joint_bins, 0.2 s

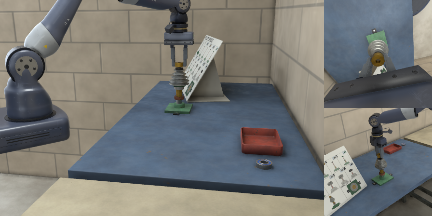R joints 8 45 55 0 79 127, 621 -76 190, 1 0 -100, -71 70 -1, 34. Torso joints 472. Base. Camera -176 -1168 382, 53 81 -27, 84 -55 -1

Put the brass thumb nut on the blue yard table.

128 127 129 127 127 47 0 128 128 128 128
